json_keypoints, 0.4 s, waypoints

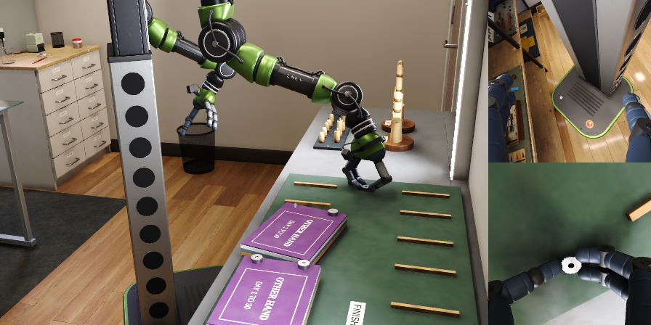R 419 -457 19, 0 0 -100, -47 88 0, 14, tips 0 -16 129, 12 14 131, -12 16 131. L 79 134 35, -36 -61 -70, -58 74 -35, 126, tips 0 75 145, 12 -74 147, -12 -74 147. Base. Camera -147 -1640 612, 20 91 -37, 97 -23 -4
{"right": {"points": [418.6, -457.0, 138.7, 426.7, -472.2, 18.7, 410.5, -441.9, 18.7], "thumb": [0.0, -16.4, 129.2], "index": [11.5, 14.2, 130.5], "middle": [-11.5, 15.8, 130.8]}, "left": {"points": [122.5, 207.7, 119.2, 37.0, 187.8, 9.5, 121.4, 80.0, 60.6], "thumb": [0.0, 75.2, 145.4], "index": [11.5, -74.1, 146.5], "middle": [-11.5, -74.1, 146.5]}, "base": [0.0, 0.0, 0.000]}

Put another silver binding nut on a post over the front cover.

{"right": {"points": [418.1, -457.0, 144.2, 425.9, -471.0, 24.2, 410.9, -442.9, 24.2], "thumb": [0.0, -15.4, 128.4], "index": [11.5, 13.0, 130.0], "middle": [-11.5, 15.0, 130.4]}, "left": {"points": [122.7, 207.4, 119.0, 37.0, 187.1, 9.5, 121.4, 79.5, 60.8]}, "base": [0.4, 0.2, 0.000]}
